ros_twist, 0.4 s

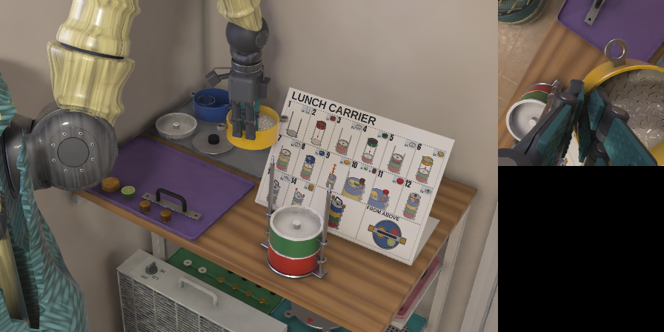R 385 -573 1144, 1 -1 -100, 86 -51 1, 8. Base. Camera -883 -269 1985, 79 -20 -59, -23 -97 2

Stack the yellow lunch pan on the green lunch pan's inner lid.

twist: {linear: {x: -0.162, y: -0.065, z: 0.145}, angular: {x: 0.01, y: -0.02, z: -1.30}}
gripper: {position: 0.000}
cmd_vel: {linear: {x: 0.000, y: 0.000}, angular: {z: 0.000}}
